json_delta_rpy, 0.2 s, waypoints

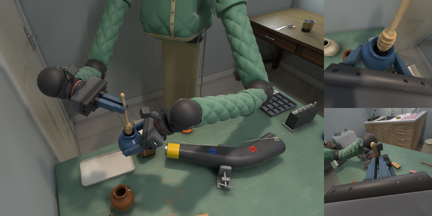R 843 162 342, -10 97 -22, 99 11 0, 7. L 844 167 201, 30 -76 -57, -93 -36 0, 78. Camera 1201 445 719, -69 -31 -65, -40 92 -2

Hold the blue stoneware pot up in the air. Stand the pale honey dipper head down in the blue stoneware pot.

{"right": {"position": {"x": 0.4, "y": 0.8, "z": -20.9}, "rotation": {"roll": 0.0, "pitch": 0.1, "yaw": 0.0}, "grip": 0.00}, "left": {"position": {"x": -0.1, "y": 0.2, "z": 0.5}, "grip": 0.62}}
